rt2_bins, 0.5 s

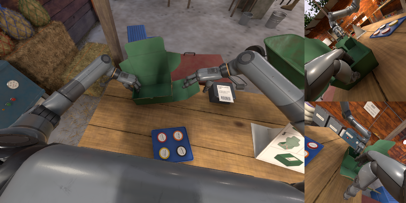R 518 -150 153, 1 24 -97, 1 97 24, 94, tips 17 -11 123, 29 105 124, 6 95 126, -13 40 66. L 527 177 50, 1 -33 -95, 2 95 -33, 3, tips 18 -36 123, 24 -57 124, 6 -55 122, -14 -44 56. Base. Head 9 59. Camera 115 10 635, 51 8 -86, 15 -99 0

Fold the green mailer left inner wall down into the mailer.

0 128 128 128 128 128 128 0 128 127 127 128 128 128 128 135 128 128 128 128 128 128 128 128 128 128 254 128 128 128 128 128 128 128 128 128 128 128 128 128 128 128 128 128
